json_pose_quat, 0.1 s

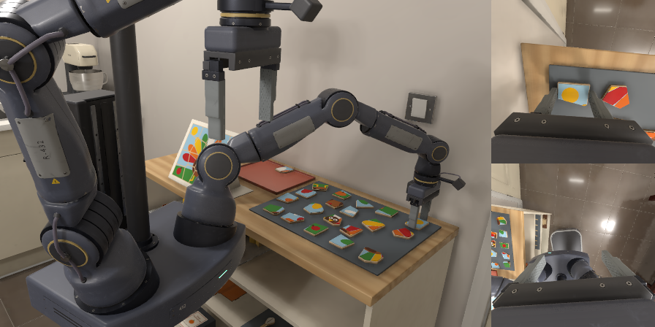R 354 -129 453, 0 0 -100, 0 -100 0, 110. L 504 600 23, 0 0 -100, -25 -97 0, 61. Base. Camera 644 -570 587, -51 79 -35, 84 55 2
{"right": {"position": [0.354, -0.129, 0.453], "rotation": [0.000, 1.000, 0.000, -0.001], "gripper": 0.110}, "left": {"position": [0.504, 0.600, 0.023], "rotation": [0.000, 0.992, -0.128, -0.001], "gripper": 0.061}, "base": [0.000, 0.000, 0.000]}

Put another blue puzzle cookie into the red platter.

{"left": {"position": [0.505, 0.600, 0.029], "gripper": 0.057}}
